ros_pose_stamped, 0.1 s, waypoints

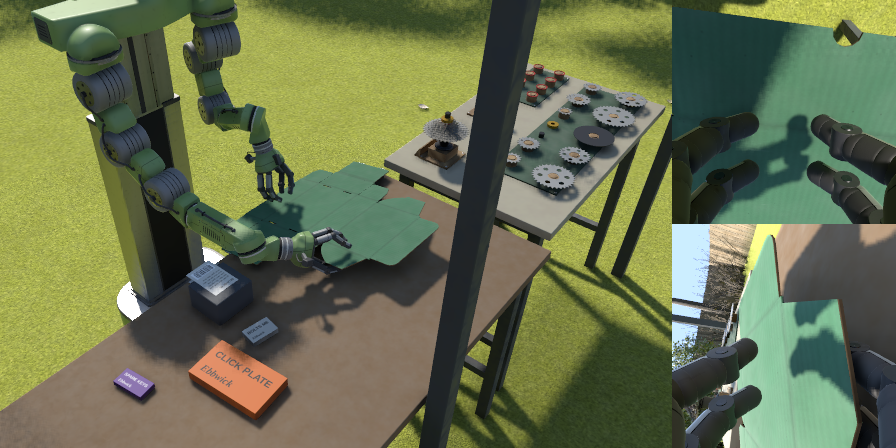R 713 32 851, 56 78 -26, 8 -37 -93, 34, tips 18 -24 147, 18 25 147, -18 25 146, -18 -24 146. L 371 144 816, 35 4 -94, -9 100 1, 34, tips 18 25 147, 18 -25 147, -18 -25 147, -18 25 147. Base. Camera 1527 -985 2002, -49 60 -63, 77 64 1
right_pose: {position: {x: 0.7133, y: 0.0323, z: 0.8505}, orientation: {x: -0.783, y: 0.135, z: -0.267, w: 0.546}}
right_gripper: {position: 0.0338}
right_thumb: {thumb_x: 0.0183, thumb_y: -0.0245, thumb_z: 0.1468}
right_index: {index_x: 0.0184, index_y: 0.0253, index_z: 0.1468}
right_middle: {middle_x: -0.0184, middle_y: 0.0249, middle_z: 0.1464}
right_ring: {ring_x: -0.0184, ring_y: -0.0243, ring_z: 0.1464}
left_pose: {position: {x: 0.3706, y: 0.1436, z: 0.8164}, orientation: {x: -0.044, y: 0.983, z: 0.011, w: 0.176}}
left_gripper: {position: 0.0336}
left_thumb: {thumb_x: 0.0180, thumb_y: 0.0249, thumb_z: 0.1467}
left_index: {index_x: 0.0184, index_y: -0.0247, index_z: 0.1470}
left_middle: {middle_x: -0.0184, middle_y: -0.0251, middle_z: 0.1466}
left_ring: {ring_x: -0.0184, ring_y: 0.0248, ring_z: 0.1468}
base: {forward: 0.0000, left: 0.0000, turn_left: 0.000}

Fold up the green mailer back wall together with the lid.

right_pose: {position: {x: 0.7130, y: 0.0322, z: 0.8494}, orientation: {x: -0.783, y: 0.135, z: -0.267, w: 0.546}}
right_gripper: {position: 0.0332}
right_thumb: {thumb_x: 0.0183, thumb_y: -0.0247, thumb_z: 0.1469}
right_index: {index_x: 0.0184, index_y: 0.0248, index_z: 0.1467}
right_middle: {middle_x: -0.0184, middle_y: 0.0247, middle_z: 0.1472}
right_ring: {ring_x: -0.0184, ring_y: -0.0242, ring_z: 0.1465}
left_pose: {position: {x: 0.3925, y: 0.1616, z: 0.8177}, orientation: {x: -0.104, y: 0.955, z: 0.043, w: 0.273}}
left_gripper: {position: 0.0338}
left_thumb: {thumb_x: 0.0184, thumb_y: 0.0246, thumb_z: 0.1471}
left_index: {index_x: 0.0184, index_y: -0.0247, index_z: 0.1471}
left_middle: {middle_x: -0.0184, middle_y: -0.0246, middle_z: 0.1469}
left_ring: {ring_x: -0.0184, ring_y: 0.0247, ring_z: 0.1469}
base: {forward: -0.0003, left: 0.0000, turn_left: 0.000}
